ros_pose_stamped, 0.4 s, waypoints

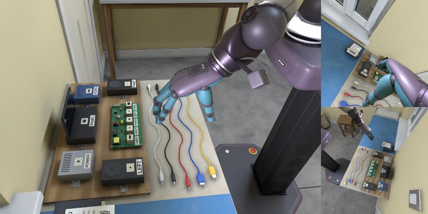R 463 306 272, 0 0 -100, 100 0 0, 96, tips 15 -12 123, 21 106 124, 4 106 125, -13 107 122, -28 104 102. Base. Camera 546 690 656, -5 -74 -68, -100 4 3
pose: {position: {x: 0.4627, y: 0.3063, z: 0.2715}, orientation: {x: 0.707, y: 0.707, z: -0.002, w: 0.000}}
gripper: {position: 0.0960}
thumb: {thumb_x: 0.0150, thumb_y: -0.0120, thumb_z: 0.1231}
index: {index_x: 0.0211, index_y: 0.1056, index_z: 0.1242}
middle: {middle_x: 0.0040, middle_y: 0.1063, middle_z: 0.1253}
ring: {ring_x: -0.0125, ring_y: 0.1067, ring_z: 0.1216}
little: {little_x: -0.0281, little_y: 0.1043, little_z: 0.1022}
base: {forward: 0.0000, left: 0.0000, turn_left: 0.000}

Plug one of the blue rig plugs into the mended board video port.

pose: {position: {x: 0.4630, y: 0.3062, z: 0.2106}, orientation: {x: 0.707, y: 0.707, z: -0.002, w: 0.000}}
base: {forward: 0.0000, left: 0.0001, turn_left: 0.000}
